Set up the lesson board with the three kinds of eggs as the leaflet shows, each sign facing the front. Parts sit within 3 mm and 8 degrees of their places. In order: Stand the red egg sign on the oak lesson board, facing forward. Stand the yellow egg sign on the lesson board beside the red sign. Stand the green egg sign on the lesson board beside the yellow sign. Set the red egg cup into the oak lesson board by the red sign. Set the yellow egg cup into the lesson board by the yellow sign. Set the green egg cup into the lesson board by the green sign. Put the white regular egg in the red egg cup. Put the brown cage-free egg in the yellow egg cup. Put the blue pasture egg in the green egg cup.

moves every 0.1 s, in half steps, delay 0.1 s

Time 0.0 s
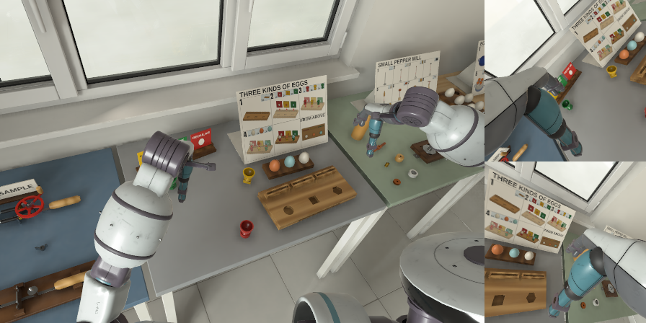C549 R619681444501600500497500600119t521486652i530630654m506630655e723666384 L474691398500600501503501400119t521513652i530370654m506370654e438710292

hold
B500502505
B501508517
B502516534
B503524550
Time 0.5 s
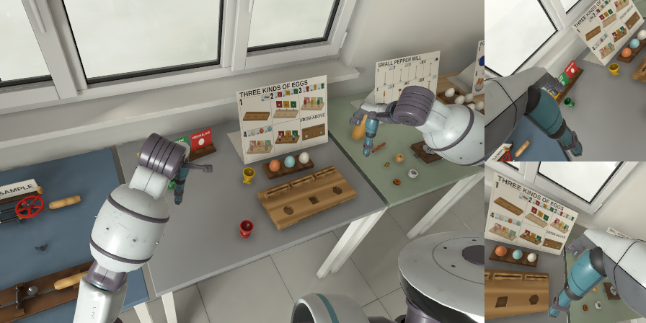C549 R609681444500600500492500600119t521486652i530630654m506630655e715666389 L467691392499600501508501400119t521513652i530370654m506370654e434710285

B503530563
B503533571
B503534573
B503533570
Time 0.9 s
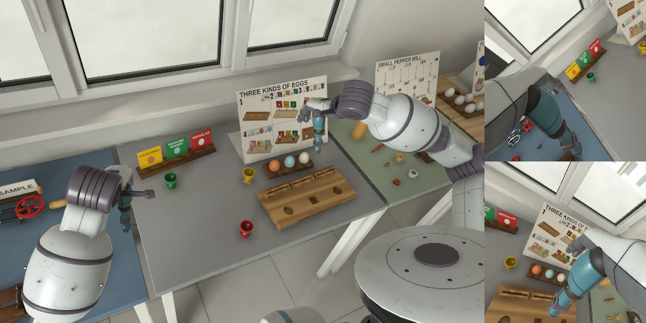C549 R559682442501600499474501596119t521486652i530630654m506630655e675666408 L429692364500600501527501404119t521513652i530370654m506370654e419710252

B503529562
B502523550
B502516534
B501508517
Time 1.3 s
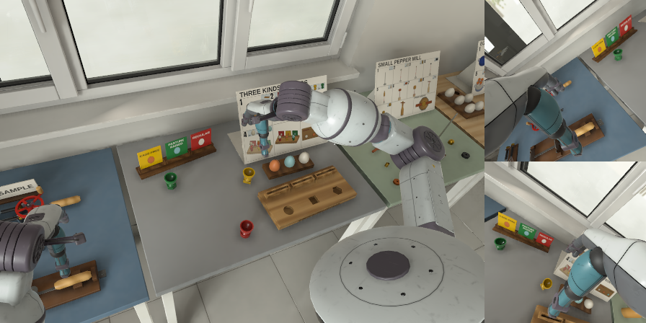C549 R522682432501600500460501592119t521486652i530630654m506630655e642666417 L405692336500600501541501409119t521514652i530370654m506370654e412711225

hold
hold
hold
hold
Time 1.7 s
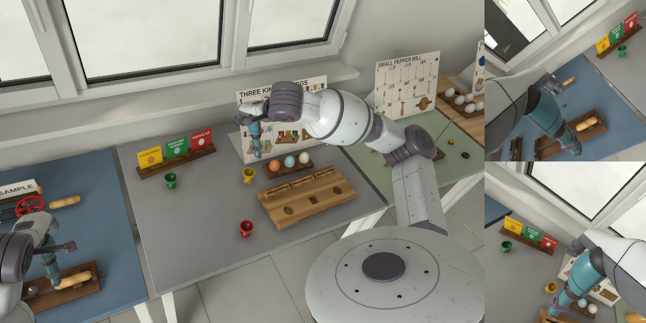C549 R522682433501600500459501591119t521486652i530630654m506630655e641666417 L405691335499600501541501409119t521514652i530370654m506370654e412710223

hold
hold
hold
hold
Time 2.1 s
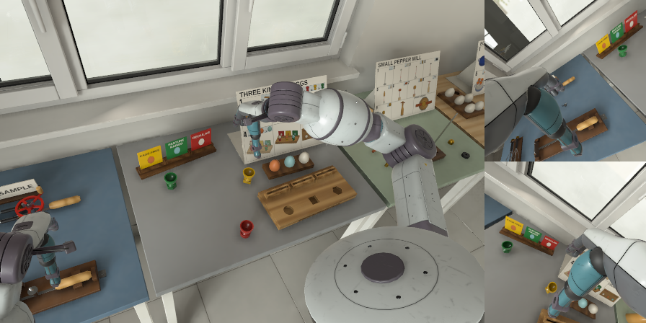C549 R521681432501600500459500591119t521486652i530630654m506630655e640666417 L404691335499600501541501409119t521514652i530370654m506370654e412710223

R488508514500498500500t500502501i500498501m500497500
R473516531t500506501i500494501m500494500
R456536553500496500500t500509501i500491501m500491500
R444552568502494502500t500510501i500490500m500490500
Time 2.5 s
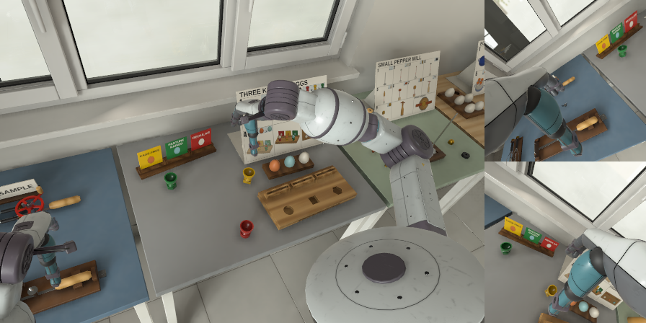C549 R518683436501600500458501591115t522491653i530625655m506626654e638667417 L405691335499600501541501409119t521514652i530370654m506370654e412710223

R440564576502494502500t500510500i500490500m500489500e460532507
R438564576504496502500t500511500i500490500m500489500e460526505
R438564576504496502500t500511500i500490500m500489500e454528505
R436564574504494504500t500511500i500490500m500489500e454532503
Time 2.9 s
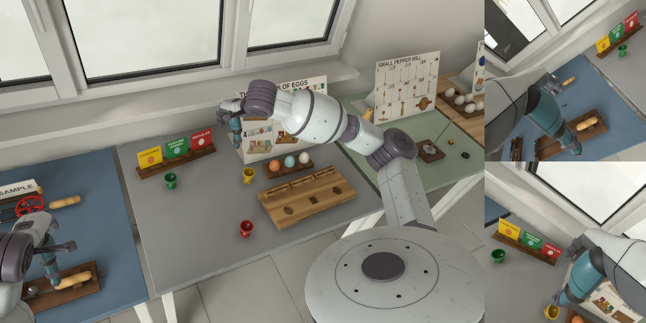C549 R506696451501600500455500589088t522504653i530612655m506612654e630672419 L405691335499600501541501409119t521514652i530370654m506370654e412710223

R438568576502494504500t500511500i500489500m500489500e448534504
R438564578504494504500t500510500i500489500m500489500e446530502
R440566578504494502500t500510500i500489500m500489500e442532500
R440564576504494504500t500509500i500489500m500489500e440530498
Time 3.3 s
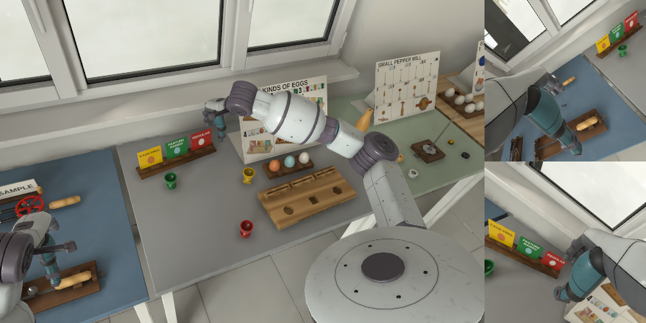C549 R492711469500600501450499587058t522518653i530596655m506597655e616680419 L405691335499600501541501409119t521514652i530370654m506370654e412710223

R444562572504496504500t500509500i500489500m500489500e442526496
R452556568504496504500t500509500i500489500m500489500
R466542553504496502500t500510500m500489500
R479528537t500510500i500494500m500495500
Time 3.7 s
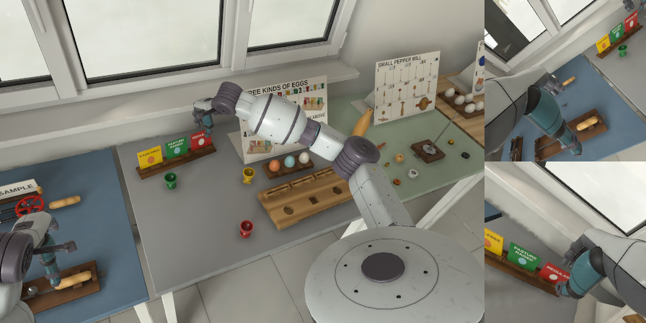C549 R482722482499600502447498585034t522529653i530583655m506583655e604684418 L404691335499600501541501409119t521514652i530370654m506370654e412710223

R491514518t500501500i500498500m500499500
Rt500505498i500493498m500497499
R500500500t500501500i500498500m500498500
Rm500499500
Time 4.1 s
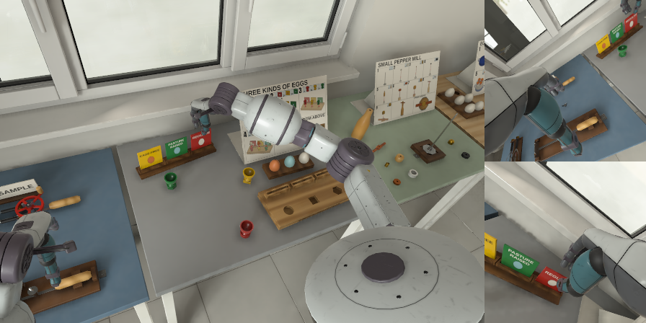C549 R481723484499600503447497585023t522535653i530577654m506579654e602685418 L405691335499600501541501409119t521514652i530370654m506370654e412710223

Rt500506499i500497499m500499499
R500508502t500501500i500498500m500497500
R500520502t500504500i500495500m500496500
R502534502500498500500i500498501
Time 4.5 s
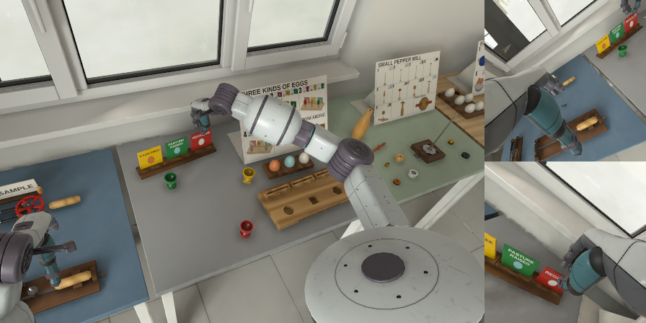C549 R481725485499600503447496585019t522537653i530576654m506577654e602686418 L405691335499600501541501409119t521514652i530370654m506370654e412710223

R500542502t500503500i500496500m500496500
R500540502t500504500i500495500m500496500
R500532500t499504500i500495500m500496500
R500520500t499504500i500495500m500495500e502504500
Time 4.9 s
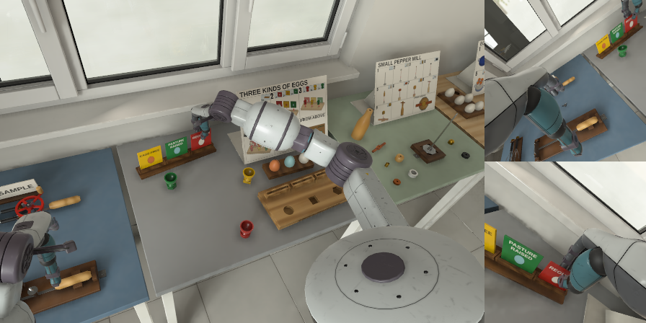C549 R481732485499600503446497584011t522541653i530571655m506573654e602690418 L405691335499600501541501409119t521514652i530370654m506370654e412710223

R500508500t500504500i500494500m500495500
Rt500504500m500495500
Rt500504500m500495500
Rt500504499i500497499m500500499
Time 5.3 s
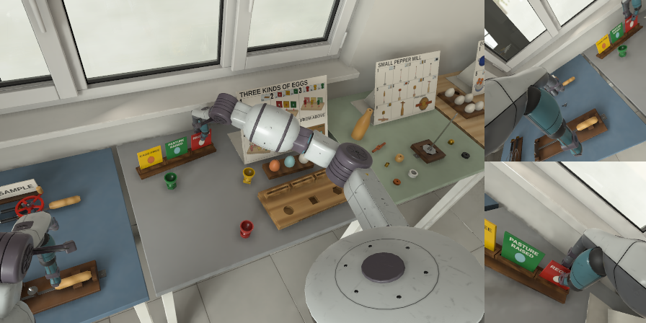C549 R481734485498600503447496584002t521545654i530566655m506567655e603690418 L405691335499600501541501409119t521514652i530370654m506370654e412710223

Rt501510496i500493496m500499498
Rt502516494i500489495m500497497
Rt502516494i499488495m500496498
hold
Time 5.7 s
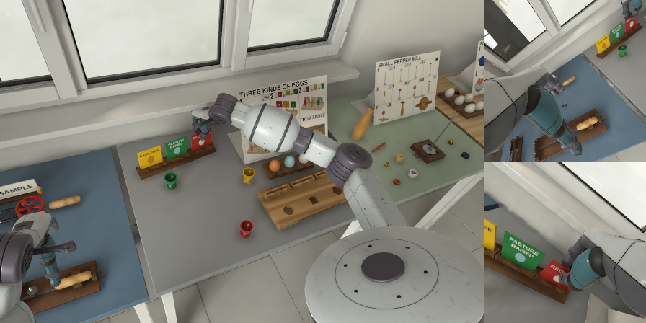C549 R481734485498600503447496584000t521547652i530566654m506567653e603690418 L405691335499600501541501409119t521514652i530370654m506370654e412710223

hold
R500490500
R500472500
R500456500
R502452498502500500500
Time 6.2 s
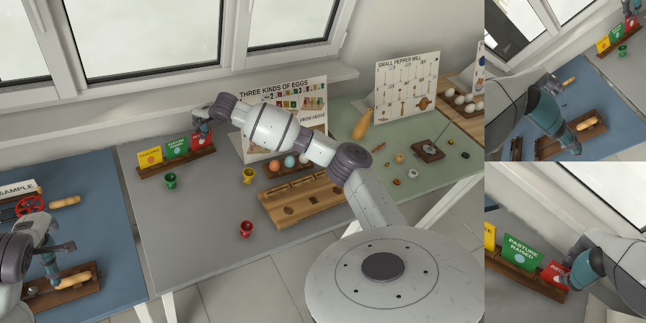C549 R481731485498600503447496584000t521547652i529565654m506567653e603688418 L405691335499600501541501409119t521514652i530370654m506370654e412710223

R508458494504502500500
R518466489
R527472479504502502500e540486505
R541478471e552490506
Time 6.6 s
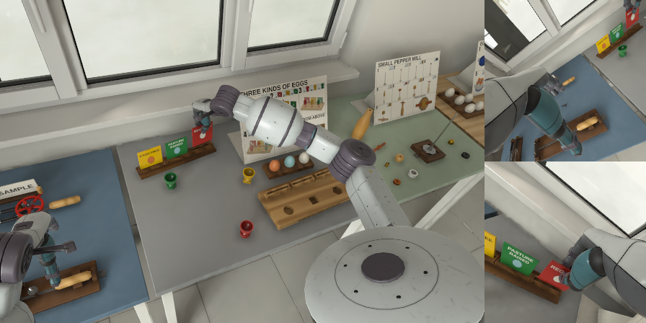C549 R483722483498600506447494585000t521547652i529565654m506567653e607685419 L404691335499600501541501409119t521514652i530370654m506370654e412710223

R557484458e572496504
R572490448500500498500e584500501
R586490439500500496500e594498499
R592492433e598500495
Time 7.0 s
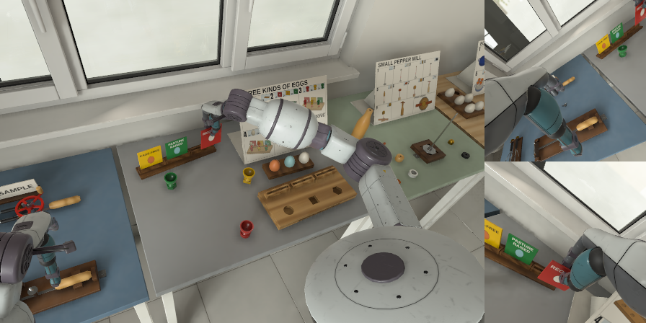C549 R493719476498600508448492585000t521547652i529565654m506567653e619685419 L404691335499600501541501409119t521514652i530370654m506370654e412710223

R594494431498502496500e596498491
R594494431498502496500e592496487
R594494429498502494500e591498483
R594494429498502494500e585494481
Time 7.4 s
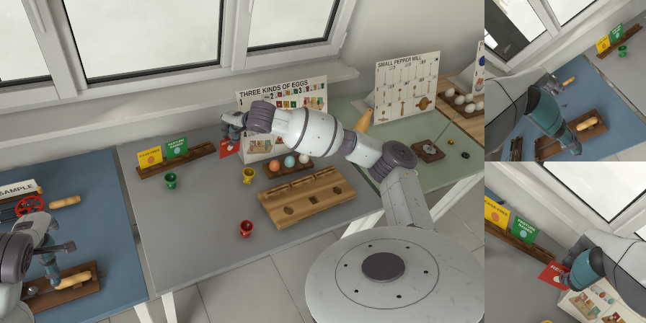C549 R512718462499600508449492585000t521547652i529565654m506567653e639685417 L405691335499600501541501409119t521514652i530370654m506370654e412711223

R592496431498504494500e587492477
R594500431500504494500e583494475
R592504431500504494500e583496471
R592512433500504494500e577498469
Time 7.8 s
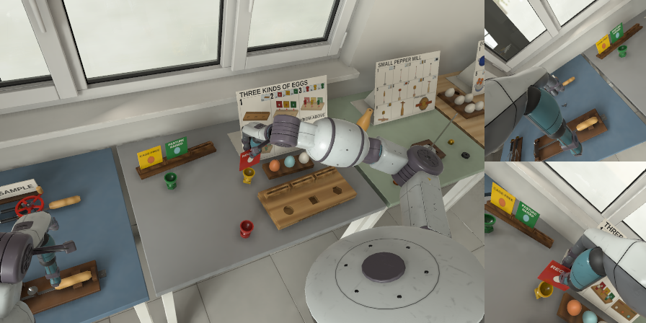C549 R530717448502600509450493587000t521547652i529565654m506567653e657684413 L405691335499600501541501409119t521514652i530370654m506370654e412710223

R586514437502504494500e573496468
R582520441502504492500e567500468
R568518450500504494500e555498470
R549514464500504494500
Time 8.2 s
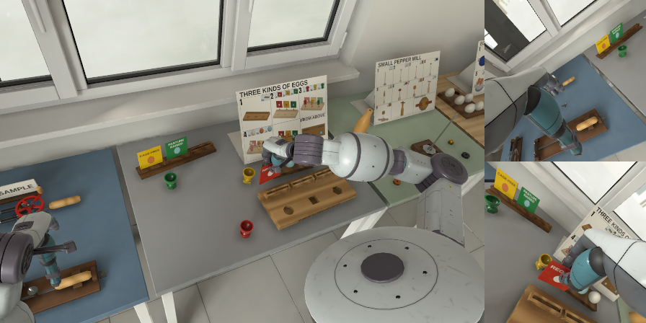C549 R550720434506599511453493588000t521547652i529565654m506567653e676684405 L405691335499600501541501409119t521514652i530370654m506370654e412710223

R529510479
hold
R504502498
R500500500
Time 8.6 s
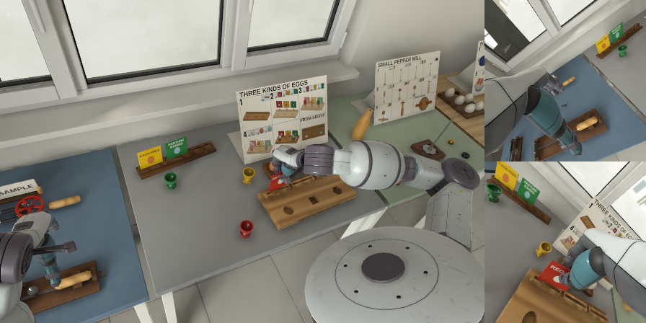C549 R556722430508599511454494588000t521547652i529565654m506567653e679684403 L405691335499600501541501409119t521514652i530370654m506370654e412710223

hold
hold
R498504500500502500500
R498510502500506502500
R498512502502506502500
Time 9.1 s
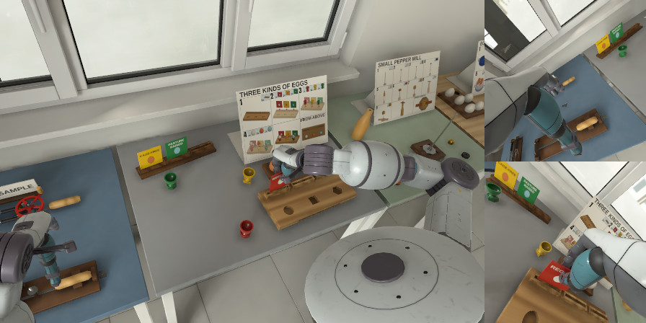C549 R555723430508599511455494589000t521547652i529565654m506567653e678684403 L405691335499600501541501409119t521514652i530370654m506370654e412710223

R498512502
R500510500
R500510500498500502500
R500506500498500506500
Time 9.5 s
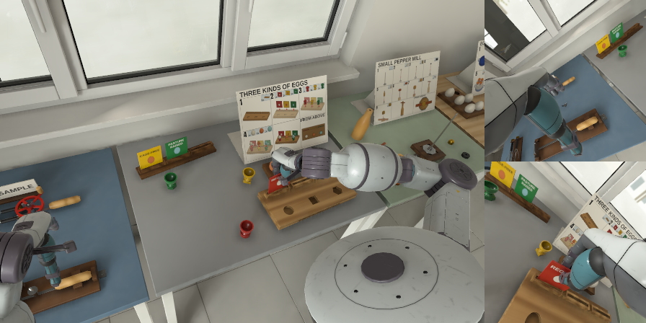C549 R555725430507599511457493590000t521547652i529565654m506567653e678686403 L405691335499600501541501409119t521514652i530370654m506370654e412710223

R502504500496500508500
R504504502494500510500
R506506504494500510500
R506508504496500508500
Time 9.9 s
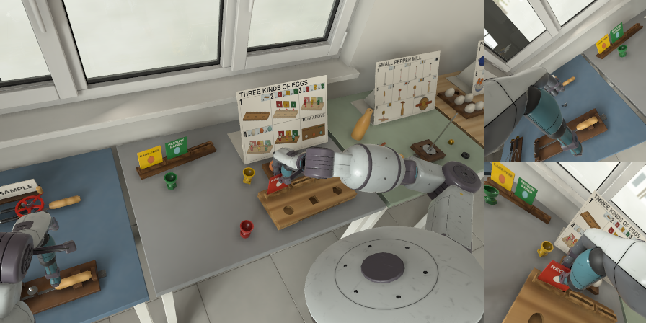C549 R555726431501600508457493590000t521547652i529565654m506567653e682687401 L405691335499600501541501409119t521514652i530370654m506370654e412710223

R508508504496500506500
R506510502498500506500
R506510502498500504500
R504512502
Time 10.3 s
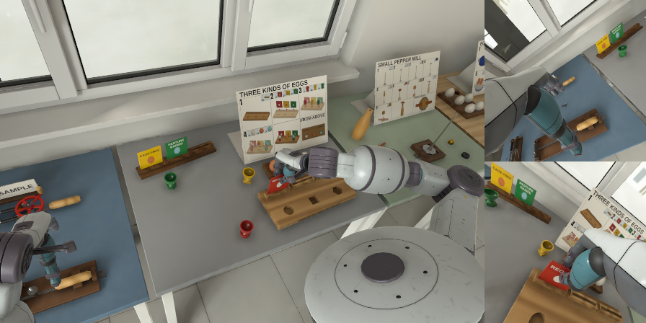C549 R557728431497600506457493590000t521547652i529565654m506567653e685688399 L405691335499600501541501409119t521514652i530370654m506370654e412710223

R502512502
R500512502
R500510500
hold
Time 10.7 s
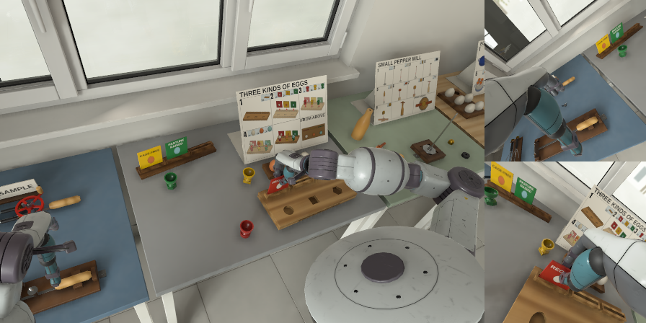C549 R557730431497600506457493590000t521547652i529565654m506567653e685689398 L405691335499600501541501409119t521514652i530370654m506370654e412710223

R500500500
hold
hold
hold
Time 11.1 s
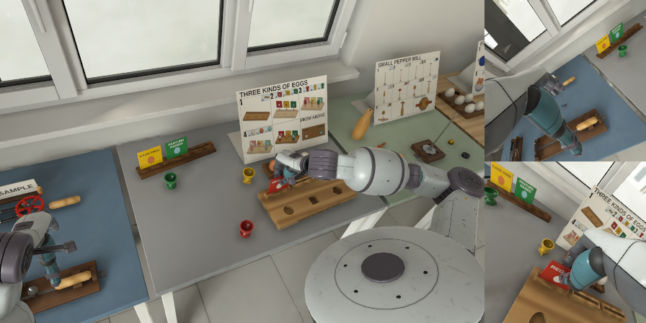C549 R557730431497600506457493590000t521547652i529565654m506567654e685689398 L405691335499600501541501409119t521514652i530370654m506370654e412710223

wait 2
Rt501513496i500490496m500497499
Rt500505499i500496499m500499500
Rt500499500i500501500m500501500
hold
Ri500501500
Rt500499500i500501500m500501500
Rt500498500i500502500m500503500
R502500500t501493500i500508499m500507500
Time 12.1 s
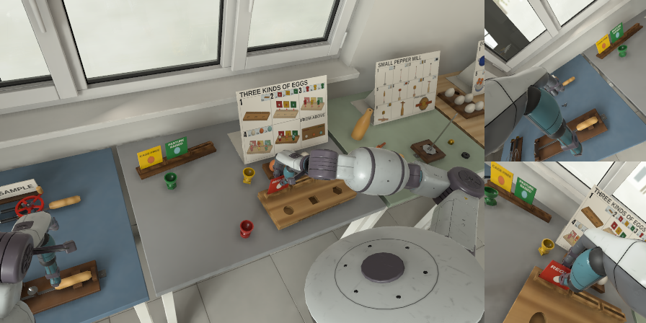C549 R557730431497600506457493590004t520544653i529567655m506569654e685689398 L405691335499600501541501409119t521514652i530370654m506370654e412710223

Rt501491500i500511500m500509500
Rt501494500
Rm500504501
Rt500501501i501501500
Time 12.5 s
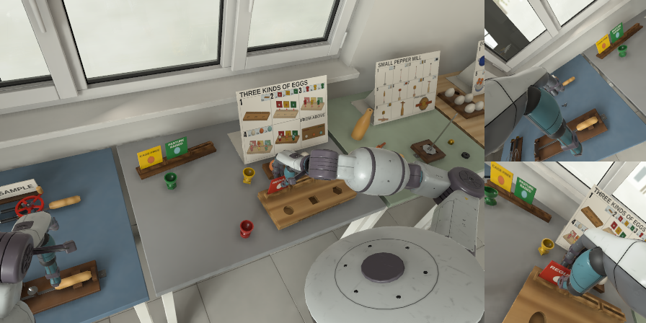C549 R557730431497600506457493590021t521536653i529578655m506578654e686689398 L405691335499600501541501409119t521514652i530370654m506370654e412710223

hold
R500484500
R500464500
R498450500
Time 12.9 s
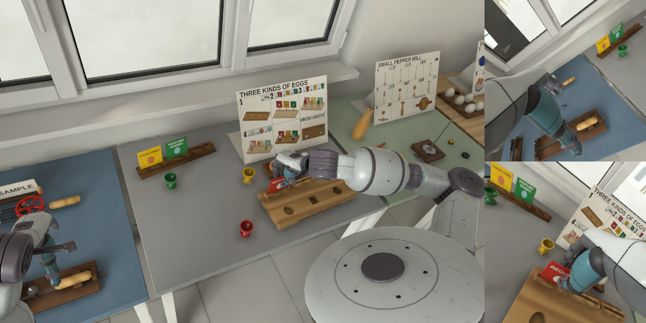C549 R557728431497600506457493590021t521537654i530578655m505579655e685688398 L405691335499600501541501409119t521514652i530370654m506370654e412710223

R496448500
R488456502498498498500
R478466507498496498500
R462476511498494498500
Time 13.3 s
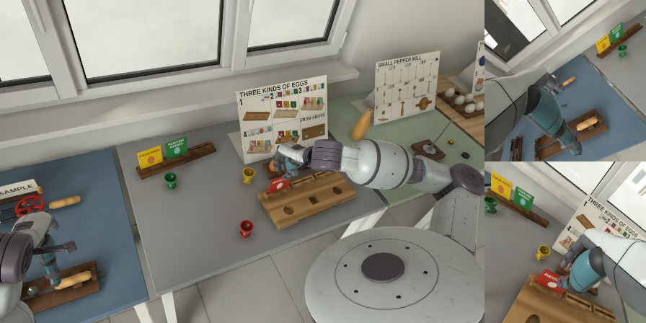C549 R556719431497600506457494590021t521538654i530578655m505579655e684685400 L405691335499600501541501409119t521514652i530370654m506370654e412710223

R450482514498494498500e451490530
R432490516496496498500e433492538
R417494521496496498500e417496543
R403502523498494500500e405504543
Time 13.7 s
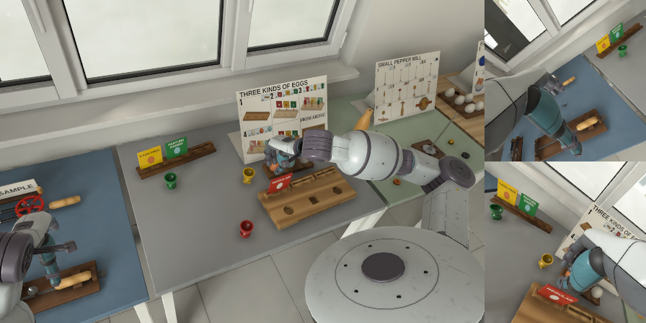C549 R544715435499600503454497589021t521538654i530578655m505579655e669684408 L405691335499600501541501409119t521514652i530370654m506370654e411710223

R393504525498492500500e403504539
R391506526498494500500e397506535
R389504526498494502500e395504531
R389508524500494502500e395506525
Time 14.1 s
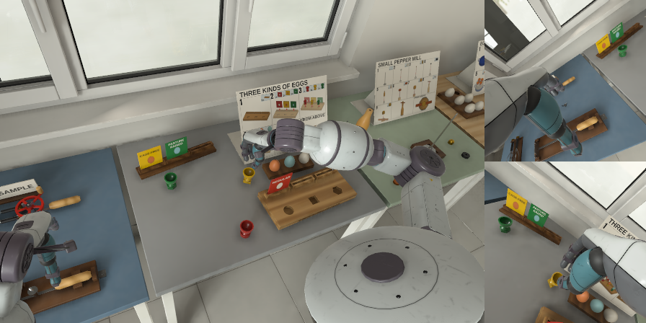C549 R523716440500600501450499586021t521538654i530578655m505579655e648684416 L405691335499600501541501409119t521514652i530370654m506370654e411710223

R389506524500494500500e395502521
R389506524500496500500e394500515
R389508522500496502500e394502511
R387506522e394500505
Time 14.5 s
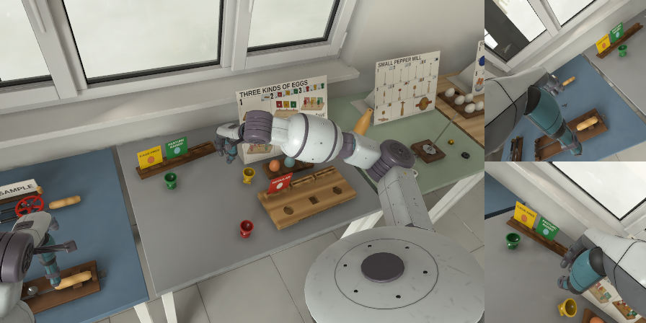C549 R503717444500600499447501585021t521538654i530578655m506579655e631684419 L405691335499600500541501409119t521514652i530370654m506370654e411710223

R389506524502498502500e392498501
R389506524e392498495
R389508522e392498491
R387506520e391496486
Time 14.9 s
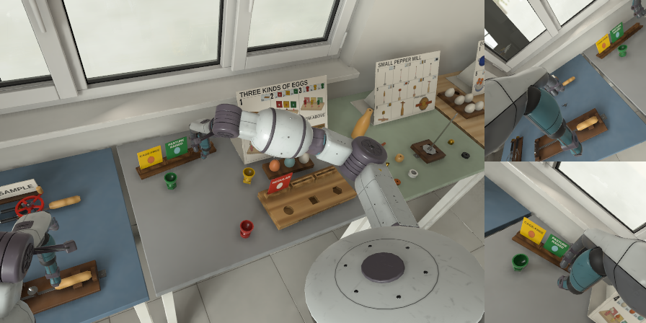C549 R478718449500600499445501584021t521538654i530578655m506579655e603684418 L405691335499600501541501409119t521514652i530370654m506370654e412710223

R389506520504500502500e391494482
R387506520e389496474
R389510520504502502500e389496468
R397514517506502504500e397498465
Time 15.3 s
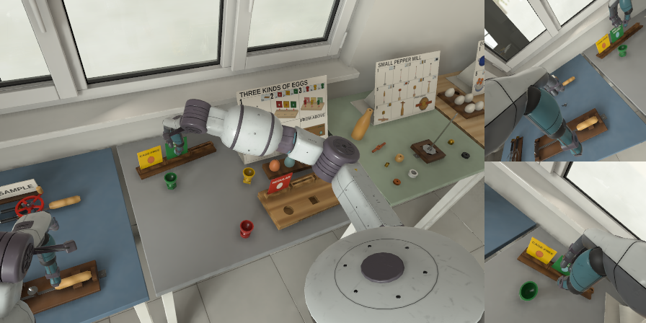C549 R458719452500600499445501584021t521538654i530578655m506579655e586682415 L405691335499600500541501409119t521514652i530370654m506370654e411710223

R408518515e409498465
R428516510
R450512508504502502500
R474506505
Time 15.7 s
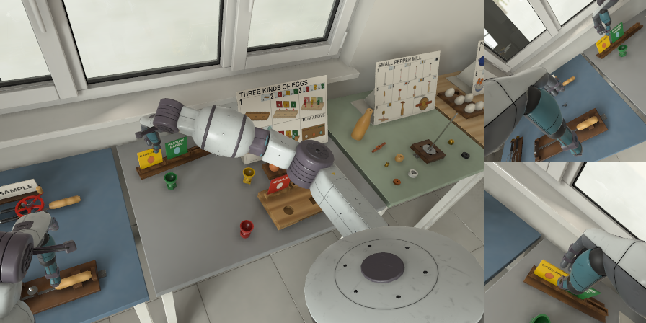C549 R439722455500600501446499584021t521538654i530578655m506579655e566681407 L404691335499600501541501409119t521514652i530370654m506370654e412710223

hold
hold
hold
hold
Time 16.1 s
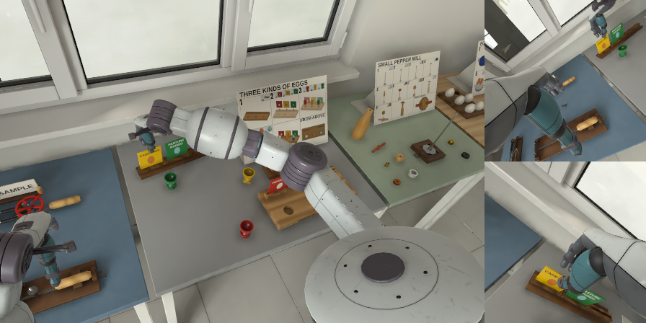C549 R436723456499600502446498584021t521538654i530578655m506579655e563682406 L405691335499600501541501409119t521514652i530370654m506370654e412710223

R498514502t500504500i500498500m500497500
R498528504t500506500i500495500m500495500
R498544504t500506500m500495500
R500546502t500506500i500495500m500494500
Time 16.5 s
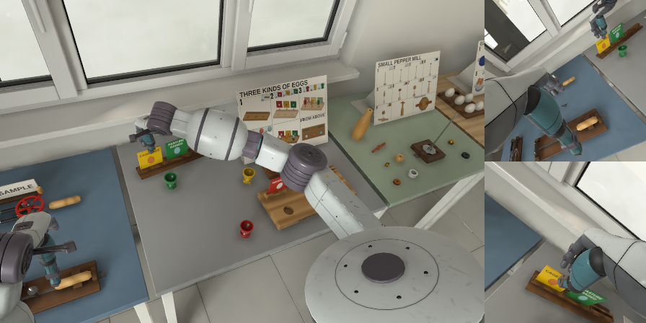C549 R435726456499600502446497584013t521542654i530575655m506575655e562684405 L405691335499600501541501409119t521514652i530370654m506370654e412710223

R500538502t500506500i500495500m500494500
R500526500t500506500i500495500m500494500
R500514500t500506500i500495500m500494500
Rt500501499i500494500m500499499
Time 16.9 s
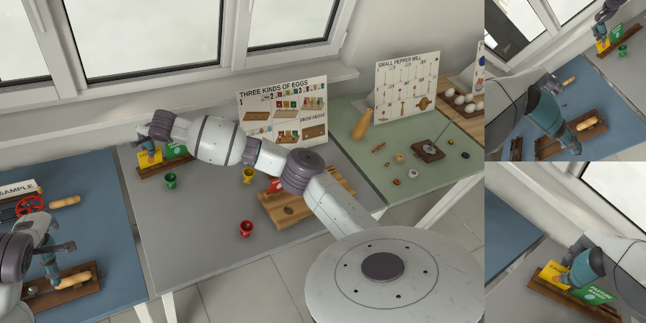C549 R435734456499600502446497584002t521547654i530570655m505569655e563688405 L405691335499600501541501409119t521514652i530370654m506370654e412710223

Rt500506498i500497499m500497499
Rt501513495i499494497m501495497
R500500500t502520493i499491495m501493497
Rt502521493i499489496
